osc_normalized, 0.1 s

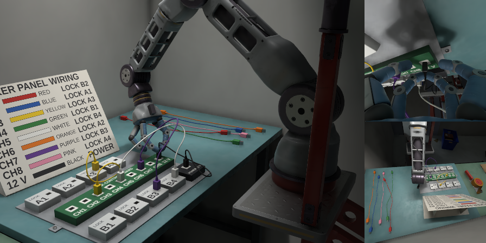R 753 -4 42, -49 23 -84, -42 -91 0, 46, tips 18 -31 130, 18 32 130, -18 8 146, -18 -9 146. Base. Camera 50 986 533, 50 -81 -31, -85 -53 1

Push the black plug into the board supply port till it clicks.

[0.000, -0.001, 0.024, 0.000, 0.000, 0.000, 0.27, 0.000, 0.000, 0.000, 0.000, 0.000, 0.000, 0.000, -0.002, -0.007, 0.000, 0.017, -0.007, 0.000, 0.000, 0.000]
